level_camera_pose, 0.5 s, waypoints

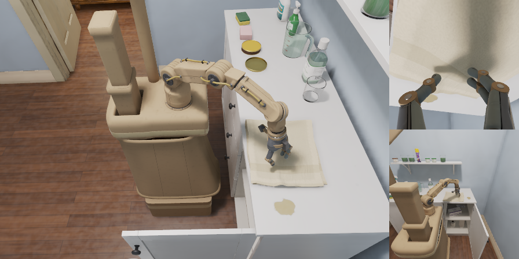R 267 838 508, 20 97 -15, 82 -9 56, 41, tips 0 -28 122, 10 27 123, -10 27 123. Camera 1749, -3 79 61, 100 4 0
R567710377520597485582491556041t500500500i500500500m500500500

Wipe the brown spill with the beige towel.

R571706394510599493596488474045t500498500i500502500m500502500
